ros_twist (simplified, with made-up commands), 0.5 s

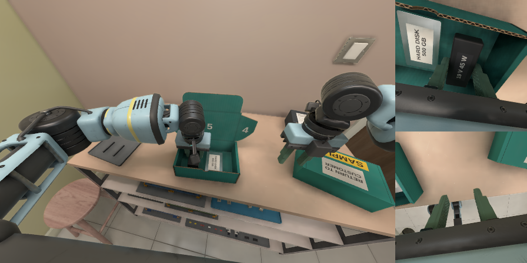R 436 -246 147, 0 -1 -100, -3 -100 1, 44. L 494 50 54, 15 -1 -99, 3 100 0, 41. Base. Head 6 44. Camera 189 8 479, 71 7 -70, 10 -99 0

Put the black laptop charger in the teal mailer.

right_twist: {linear: {x: 0.000, y: 0.000, z: 0.000}, angular: {x: 0.00, y: 0.00, z: 0.00}}
right_gripper: {position: 0.044}
left_twist: {linear: {x: 0.000, y: 0.000, z: -0.055}, angular: {x: 0.00, y: 0.00, z: 0.00}}
left_gripper: {position: 0.054}
cmd_vel: {linear: {x: 0.000, y: 0.000}, angular: {z: 0.000}}
head: {pan: 0.00, tilt: 0.00}
